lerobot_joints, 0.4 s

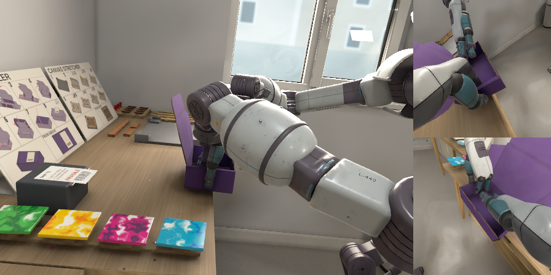R joints 90 45 -59 112 75 -75 34, 660 -66 892, -34 16 -93, 83 52 -21, 35, tips 73 128 92, 38 177 119, 6 190 126. L joints 92 36 -56 91 89 -83 -46, 750 90 878, 1 9 -100, 3 100 9, 4, tips 21 -40 153, 25 -63 154, 5 -64 152. Torso joints 380. Base. Camera 789 863 1227, -2 -96 -28, -99 -1 10
{"right_j1.pos": 90.4, "right_j2.pos": 44.9, "right_j3.pos": -59.4, "right_j4.pos": 111.8, "right_j5.pos": 74.7, "right_j6.pos": -75.2, "right_j7.pos": 34.4, "right_grip.pos": 30, "right_thumb_x.pos": 72.8, "right_thumb_y.pos": 127.8, "right_thumb_z.pos": 92.1, "right_index_x.pos": 37.6, "right_index_y.pos": 177.2, "right_index_z.pos": 118.9, "right_middle_x.pos": 6.0, "right_middle_y.pos": 189.5, "right_middle_z.pos": 125.9, "left_j1.pos": 92.3, "left_j2.pos": 35.6, "left_j3.pos": -55.7, "left_j4.pos": 90.5, "left_j5.pos": 89.1, "left_j6.pos": -82.5, "left_j7.pos": -45.6, "left_grip.pos": 3, "left_thumb_x.pos": 21.0, "left_thumb_y.pos": -39.7, "left_thumb_z.pos": 152.6, "left_index_x.pos": 25.5, "left_index_y.pos": -63.1, "left_index_z.pos": 153.9, "left_middle_x.pos": 5.4, "left_middle_y.pos": -64.4, "left_middle_z.pos": 152.2, "t1.pos": 379.9, "forward.pos": 0.0, "left.pos": 0.0, "turn_left.pos": 0.0}

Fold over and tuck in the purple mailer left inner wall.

{"right_j1.pos": 90.4, "right_j2.pos": 45.1, "right_j3.pos": -59.3, "right_j4.pos": 112.2, "right_j5.pos": 74.7, "right_j6.pos": -75.2, "right_j7.pos": 34.6, "right_grip.pos": 29, "right_thumb_x.pos": 72.9, "right_thumb_y.pos": 128.0, "right_thumb_z.pos": 92.0, "right_index_x.pos": 37.5, "right_index_y.pos": 177.4, "right_index_z.pos": 119.7, "right_middle_x.pos": 6.1, "right_middle_y.pos": 189.7, "right_middle_z.pos": 125.7, "left_j1.pos": 92.4, "left_j2.pos": 35.7, "left_j3.pos": -55.7, "left_j4.pos": 91.1, "left_j5.pos": 88.9, "left_j6.pos": -82.6, "left_j7.pos": -45.2, "left_grip.pos": 0, "left_thumb_x.pos": 24.7, "left_thumb_y.pos": -68.2, "left_thumb_z.pos": 142.3, "left_index_x.pos": 28.3, "left_index_y.pos": -45.4, "left_index_z.pos": 146.1, "left_middle_x.pos": 6.0, "left_middle_y.pos": -58.4, "left_middle_z.pos": 149.3, "t1.pos": 379.9, "forward.pos": 78.8, "left.pos": 30.4, "turn_left.pos": 0.1}
